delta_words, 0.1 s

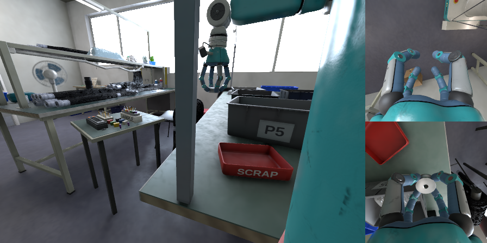R 111 36 490, 0 100 0, -9 0 100, 33, tips 0 -24 122, 22 0 122, 0 22 122, -24 0 122. L -395 42 37, 0 100 0, 100 0 6, 38, tips 0 26 123, 25 0 123, 0 -26 123, -25 0 123. Base. Head -50 18. Camera 235, 0 31 95, 100 0 0

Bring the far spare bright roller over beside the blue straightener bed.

R right 1 up 1 near 1 tipaway 0 close 15t500519490i472500484m500470483r529500484 L right 1 up 1 near 1 tipaway 0 open 1t500500500i500500500m500500500r500500500 B449500498
